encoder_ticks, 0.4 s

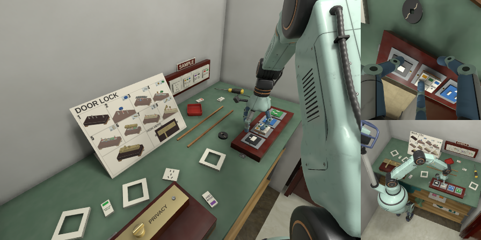R joints 52 39 90 11 53 27, 324 -408 69, -3 12 -99, 8 -99 -12, 75, tips 0 -47 147, 40 23 147, -37 22 149. Torso joints 288. Base. Camera 65 182 547, 64 -48 -60, -63 -77 -6
2637,2495,3072,2171,2653,2351,75,0,-47,147,40,23,147,-37,22,149,288,0,0,2048

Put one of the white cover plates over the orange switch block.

2612,2432,3181,2207,2581,2511,110,0,-62,147,54,31,146,-55,32,147,288,0,0,2048
